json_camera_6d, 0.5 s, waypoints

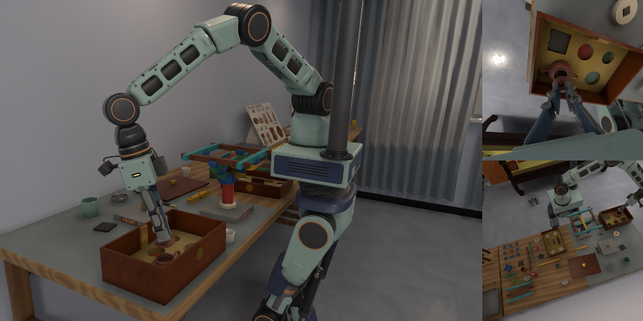R -176 158 753, 24 93 28, -8 -27 96, 12. Base. Camera 1273, 3 -97 -25
{"arm": {"position": [-0.176, 0.158, 0.753], "rotation": [-0.968, 0.250, -0.011, -0.079, -0.265, 0.961], "gripper": 0.012}, "base": [0.000, 0.000, 0.000]}

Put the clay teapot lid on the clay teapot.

{"arm": {"position": [-0.177, 0.173, 0.757], "rotation": [-0.969, 0.245, -0.013, -0.079, -0.260, 0.962], "gripper": 0.000}, "base": [0.000, 0.000, 0.000]}
